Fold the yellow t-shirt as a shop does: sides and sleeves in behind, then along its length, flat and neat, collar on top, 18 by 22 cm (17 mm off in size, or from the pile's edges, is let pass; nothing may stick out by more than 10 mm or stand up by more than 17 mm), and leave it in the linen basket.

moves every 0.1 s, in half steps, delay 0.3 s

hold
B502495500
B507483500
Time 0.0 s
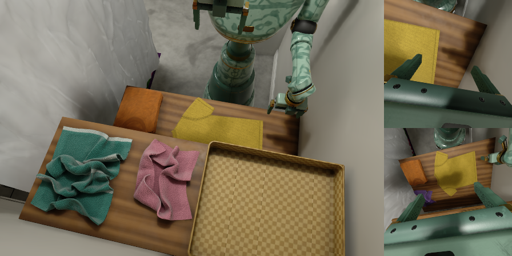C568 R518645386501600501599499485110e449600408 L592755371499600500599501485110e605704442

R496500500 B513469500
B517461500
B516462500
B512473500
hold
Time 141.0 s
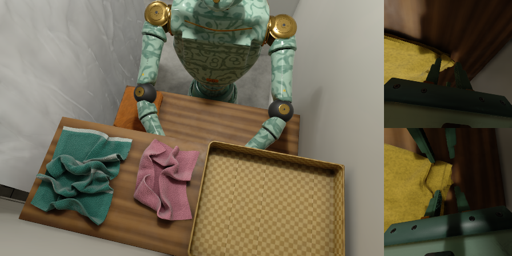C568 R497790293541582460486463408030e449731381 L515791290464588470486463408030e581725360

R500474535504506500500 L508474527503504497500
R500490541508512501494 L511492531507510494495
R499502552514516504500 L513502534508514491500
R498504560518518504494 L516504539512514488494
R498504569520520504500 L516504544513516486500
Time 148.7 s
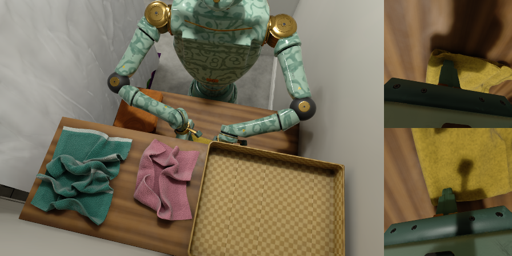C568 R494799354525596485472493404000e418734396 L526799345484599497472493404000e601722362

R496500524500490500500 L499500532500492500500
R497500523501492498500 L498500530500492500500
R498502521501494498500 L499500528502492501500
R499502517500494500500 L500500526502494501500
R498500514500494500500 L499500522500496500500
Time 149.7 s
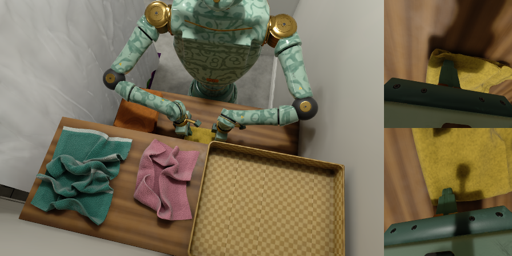C568 R493799363527596489485493401000e414733399 L525799358485599495485493401000e602722363

hold
R500488500 L500486500
R501474498500500500510 L500472500500500500510
R498462490499500502508 L498460490500500500508
R497460481501500503503 L495460481501500498503
R494472469503500503500 L496472468503500497500
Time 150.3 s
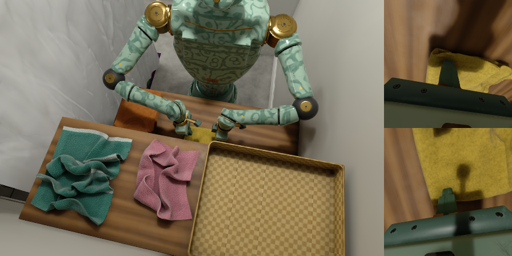C568 R493796363527596489485493401010e413732399 L525797358485599495485493401010e603721362

R490488457507500505512 L497490457504500495518
R487498444508500506500 L498498445507500494500
R484500436509500508511 L496498435507500494512
R483498429510500511500 L495498430509500495500
R484498427512500512511 L495498426509500493511
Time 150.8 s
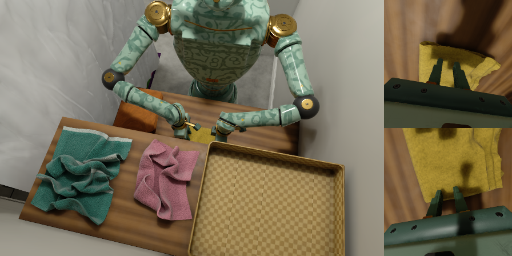C568 R491791354523597493485497401025e416727394 L524791349488599498485497401024e600716361

R483498429510500511500 L497498427509500493500
R483498434510500511508 L495498432508500492507
R484496441509500508500 L497498442505500493500
R488498451506500507500 L497500451504500495500
R490508467502500505500 L498508464
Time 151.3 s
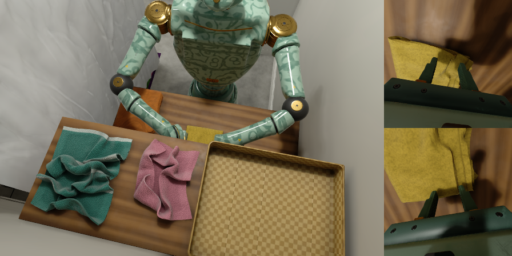C568 R487791336515599504485506401055e429722385 L523791331494600507485506401054e589717359

R496516479 L498516480
R498512490 L500512491
hold
R499500502
L499500502
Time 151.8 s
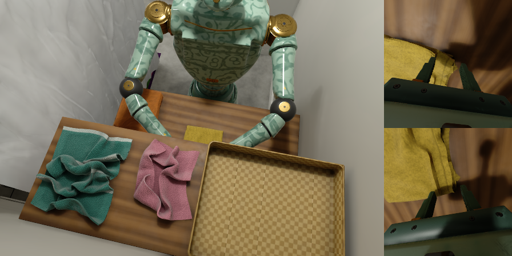C568 R485793328512599507485509401055e437722381 L522793322496599510485509402054e581719359

hold
hold
R503510499501500498500 L496510505
R505520498500500496500 L493522506
R504526500 L496526505
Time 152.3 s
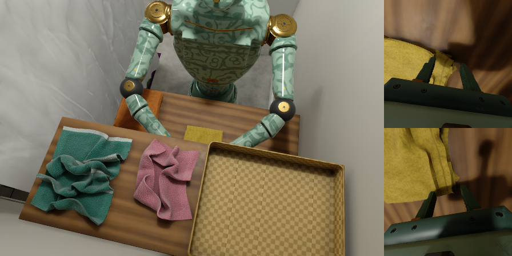C568 R485793328511599507485508401055e437722381 L522793322496599509485508402054e581719359

R500522500 L499522502
R500518500 L499516502
R500514500 L499514502
R502510501 L500510500
R499506502 L502508501
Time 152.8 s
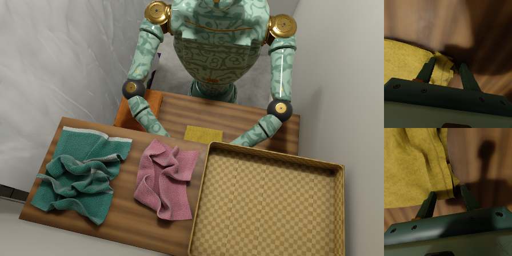C568 R486798327513599507485509401055e439725382 L521799323496599509485509402054e579723360

R499504502
hold
hold
hold
L500502500
R500502500500500500494 L500504500501500498495
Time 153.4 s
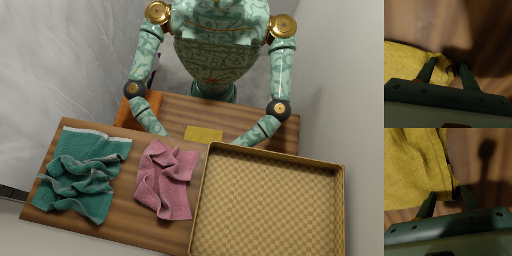C568 R486800327513599507485509401055e439726382 L521801323496599509485509402054e579724360

R501502503 L500504504
R501502507502500501495 L501502507503500499495
R501502507 L501502507
R501502507503500499494 L499502506502500501493
R501502507503500499500 L500502509502500501500
R501502507503500499495 L501502507503500499496
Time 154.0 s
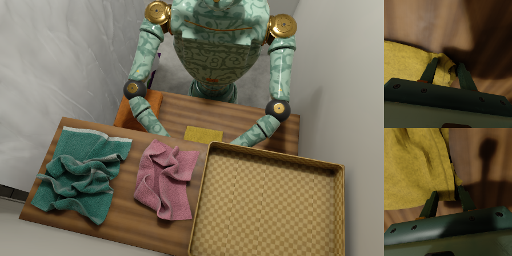C568 R486800328513599508485510402044e439726382 L522801324497599511485510402044e578724360

R501502507504500500500 L501502507504500500500
R501502507504500500495 L501502507504500500494
R501502507504500500500 L501502507504500500500
R501502507504500500494 L501502507504500500495
R500502509504500500500 L500502509504500500500
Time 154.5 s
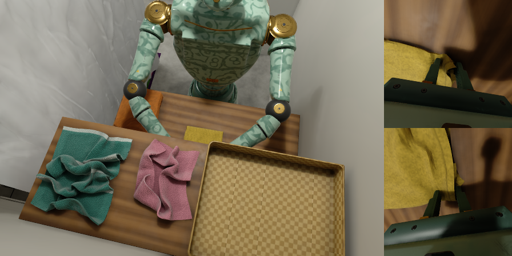C568 R486800330514598511486513402028e440726382 L522801326497599514485513402027e578724360

R500502509507500499495 L501502507505500498495
R501502507 L501502507505500498500
R501504507504500500494 L501504507504500500494
R500502509 L500502509
R500502509502502501494 L500502509503500499493
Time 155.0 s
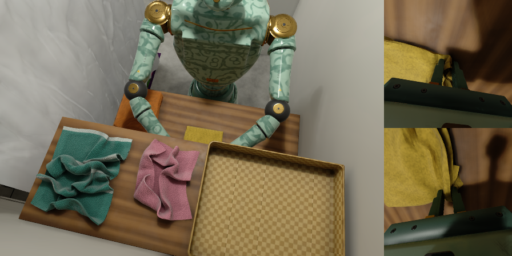C568 R487800331515598516486518403018e441726381 L522801327498598518485518403018e577725360

R499502506502502501494 L501502507501500498493e501494498
R500504504
L503504503500500500500
R500502504
R500502504500500500490
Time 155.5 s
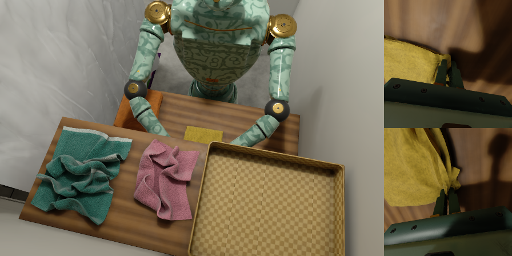C568 R487800333515597517485519403006e440726381 L522800328498598519485519403008e577724360

hold
hold
hold
R499498502498500499500 L502498501498500499500
R499492502496500500500 L504492502496500500500
R501484503493500501500 L503484503491500500500
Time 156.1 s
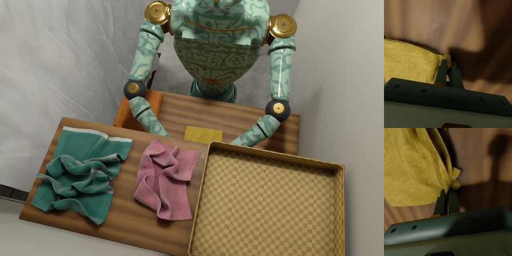C568 R487800333515597517485519403005e440726381 L522800329497598519485519403008e578724360

R502476505488500502500 L501476507488500502500
R502470510484500502500 L502470510484500502500
R502470512482500501500 L500470509483500504500
R501480507488500502500 L501480507488500502500
R501490503 L501492503
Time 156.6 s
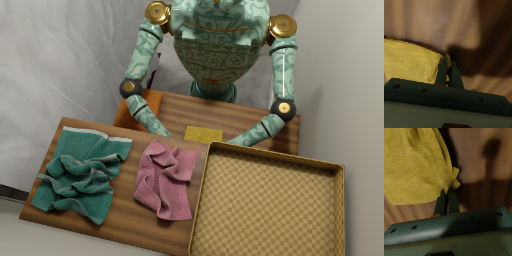C568 R487795334514599509485511402005e434724383 L522796329496599511485510402007e584720359

L500500500500500500500
L499500502
hold
hold
hold
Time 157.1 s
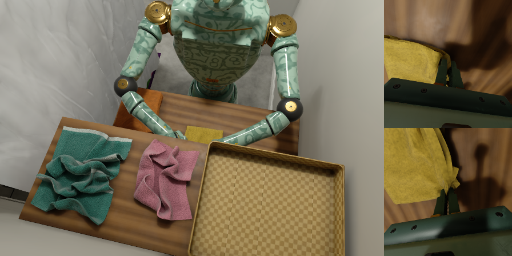C568 R487793335513599504485506401005e431722384 L522793330495600506485505401007e587718359

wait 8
R502484505493500501500 L500484504493500501500
R502468512487500501500 L502466510488500502500
R503454519484500502500 L504452517484500502500
R503448523481500503500e468482512 L503448523481500503500
R504444526481500503500 L503444528481500503500
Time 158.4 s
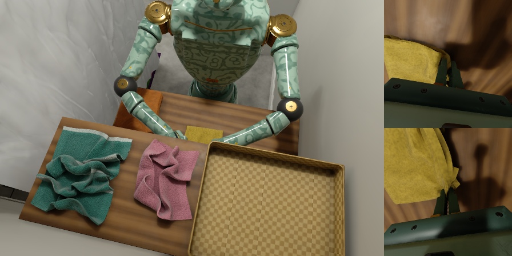C568 R487791335512599501485502401005e428721385 L522792331495600503485502401007e589716359

R504440530481500503500 L504440530481500503500
R506438531484500502500 L504440532484500502500e523450501
R506438531484500502500 L504440532486500503500
R505440528486500503500 L504440530486500503500
R506440527486500503500 L503438528487500501500
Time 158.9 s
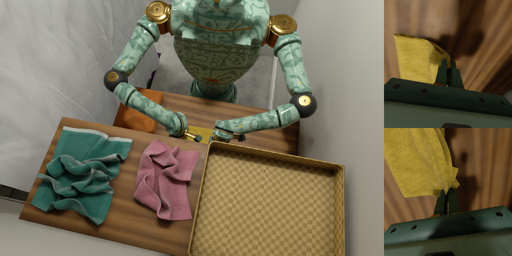C568 R488777342510598484485486402005e420714388 L523777337492599487485486402007e597705359

R505444524488500502500 L503442523488500502500
R503452519491500500500 L503452519491500500500
R500472509 L502472510
R500490504497500501500 L500490504498500499500
hold
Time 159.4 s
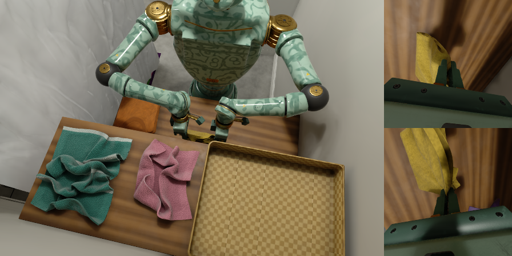C568 R489762349508596473486474405005e416706389 L525762344491596475486474405007e601694360

hold
R500498500
hold
hold
hold
hold
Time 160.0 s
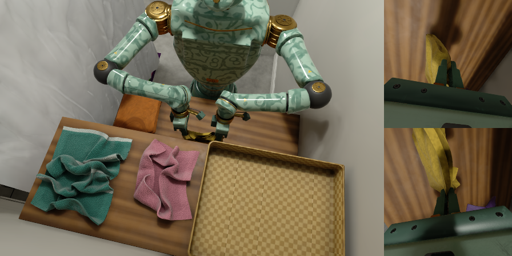C568 R489759349508595471486472405005e416705389 L525760345491596474486473405007e601693360

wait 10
L500498500
R502494501 L500492500
R502484501e503482503 L500484500e502486505
R501474503e501470507 L501476503497500501500e503476508
R501466503e502462510 L501466503e502468510
R498464504e502458510 L501462503e500462511
R498454499e504450511 L500452500e499454513
R500446500e504446511 L499448502e501452513
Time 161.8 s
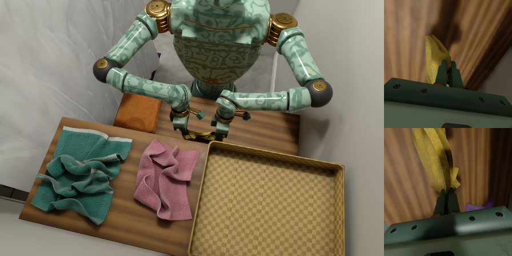C568 R489756349508595471486472405005e417700390 L525757345491596473486472405007e601689362

R501444503e504444511 L499446502e501450513
R501450503e504448511 L501450503e500452511
R500456500e504452511 L502454501e500456511
R500454500e504452511 L500454500e500456511
R499452502e502450510 L500454500e498454510
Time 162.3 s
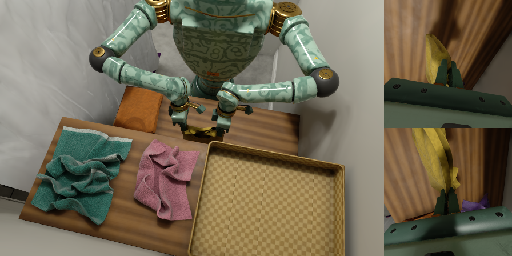C568 R489743350508595471486472405005e418686393 L525744345491596473486472405007e601676365

R499456502e503454508 L499456502e499458508
R500464500e503462508 L499462502e499464506
R500460500e503458508 L500460500e500462509
R500454500e503452508 L502454501e500456509
R499454502e503452508 L502454501e500456509
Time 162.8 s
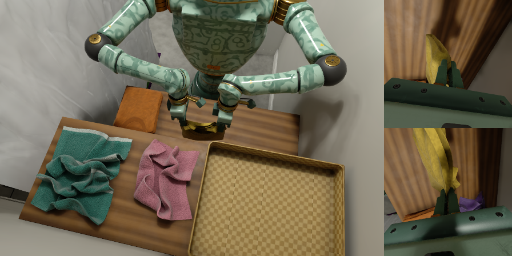C568 R489732350508595471486472405005e419675395 L525732345491596473486472405007e601665367

R499454502e504452506 L502456501e499456508
R500456500e504454506 L500458500e499458506
R500456500e504454506 L499454502e499458506
R500454500e504452506 L499452502e499456506
R501452503e504450506 L500452500e499454506
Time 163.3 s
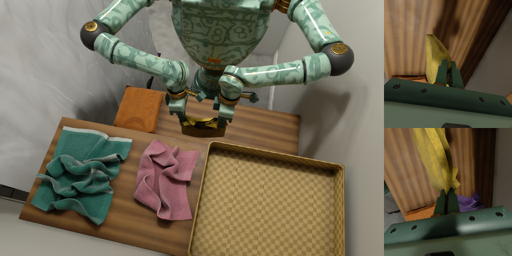C568 R489720349508595471486472405005e420662397 L525721345491596473486472405007e601654369

R501452503e502450505 L500452500e499454506
R500460500e503458503 L500460500e500460504
R500460500e503460503 L502460501e500462504
R500458500e503456503 L502458501e500460504
R500458500e503456503 L499458502500500500500e498460504
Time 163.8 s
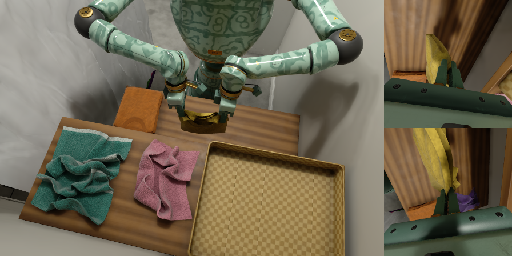C568 R489709350508595471486472405005e420650398 L525709345491596473486472405007e600643371

R499458502e503456503 L499458502e498460504
R499458502e501458503 L500458500e501462503
R499456502e501456503 L500456500e501460503
R500454500e503454503 L502456501e499458502
R500452500e504450502 L501454503e499454502
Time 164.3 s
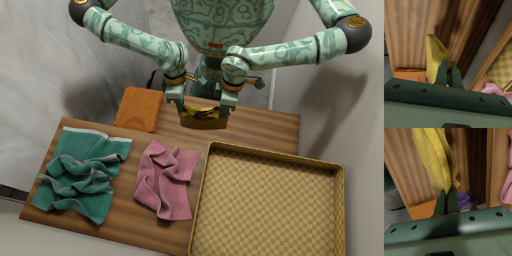C568 R489698349508595471486472405005e421639399 L525699345491596473486472405007e600632372

R499456502e504452502 L501456503e499456502
R499462502e502454501 L500460500e499460502
R500470500e502462501 L500468500e498468499
R500476500e502474501 L500478500e502478501
R500484500e502484501 L500486500
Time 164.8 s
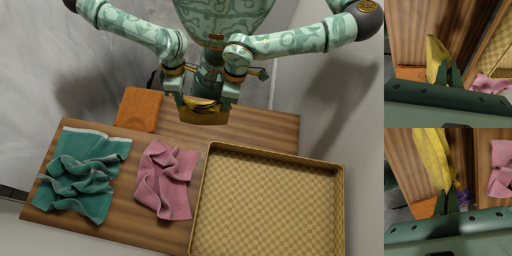C568 R489687349508595471486472405005e421627400 L525688345491596473486472405007e600621372

hold
hold
hold
hold
hold
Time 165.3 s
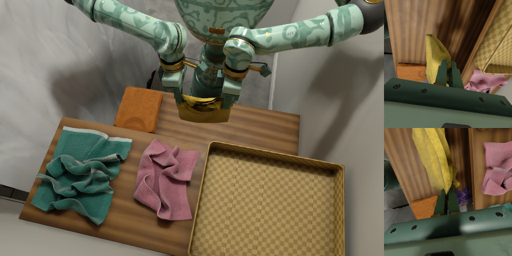C568 R489683349508595471486472405005e422623400 L525684345491596473486472405007e600618372

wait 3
R500490500 L500488500
R500480500496500500500 L500478500497500501500
R500470500492500499500 L501470498493500501500
R501464498492500499500 L499466497491500500500
R500458496490500498500 L500458496491500500500
R501456494489500500500 L498454495490500502500
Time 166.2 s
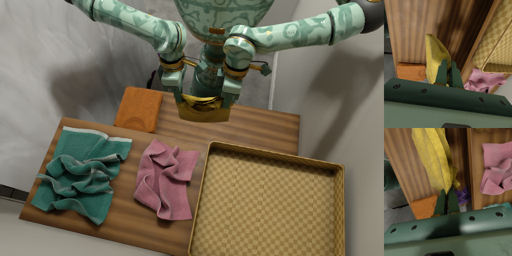C568 R489681349508595470486471405005e421621401 L525682345490596472486471405007e601616373

R500450491487498499500 L499450493488500502500
R500446491486498498500 L500448491487500501500
R498442488484498497500 L498442488485498500500
R497440486481498498500 L497440486482498501500
R498438484480498500500 L496438485482500501500
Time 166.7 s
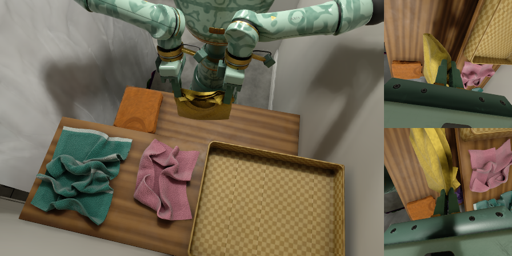C568 R489670347510592461486462408005e419616402 L524670343489593464486462408007e602610374

R497438481480498500500 L497438481480500500500
R497436477480498500500 L497436477480500502500
R496438474480498500500 L496436474481500503500
R496438470480500500500 L496438470481500503500
R495442465482500501500 L495442465481498503500
